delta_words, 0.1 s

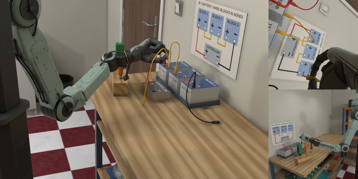R 169 449 1405, 93 2 -36, 33 -45 83, 0, tips 23 43 129, 29 67 130, 8 54 76, -14 52 67. Base. Camera 1530, 2 40 91, 100 -4 0

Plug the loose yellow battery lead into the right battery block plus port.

R right 29 down 24 away 6 tipnear 5 ccw 2 tipleft 8t503520488i500482488m500500500r500500500
